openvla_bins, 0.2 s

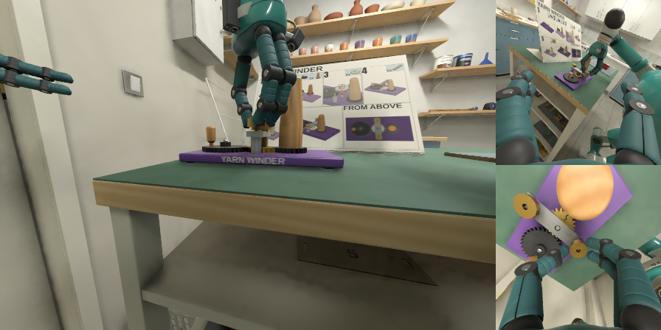R 12 -71 241, 1 98 18, 54 15 -83, 25, tips 0 -22 145, 12 19 146, -12 20 146. L -301 -153 214, 95 2 30, 30 -17 -94, 126, tips 0 75 145, 12 -74 147, -12 -74 147. Base. Camera 45, 0 -98 -18

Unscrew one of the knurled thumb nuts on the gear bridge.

128 128 128 129 211 143 52 128 128 128 128 129 128 128 128 128 128 128 128 128 128 128 255 128 128 128 128 128 128 128 128 128 128 128 128
